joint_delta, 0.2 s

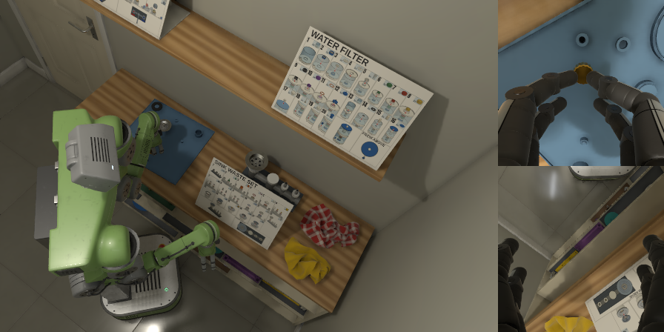R joints -11 -54 94 78 105 164 27, 362 -141 200, 1 0 -100, 0 100 0, 126, tips 18 -74 147, 18 74 147, -18 74 147, -18 -74 147. L joints 65 -33 47 99 120 147 -13, 195 450 78, 0 0 -100, -37 93 0, 8, tips 18 13 146, 18 -11 146, -18 -24 151, -18 23 152. Torso joints 777. Base. Camera 274 -549 1775, 19 43 -88, 97 -20 12

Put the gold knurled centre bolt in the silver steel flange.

R500504492503502498502500i500500500m500500500 L434554507460457552614492t500491496i500515493m500500500r500500500 T502 B500500500
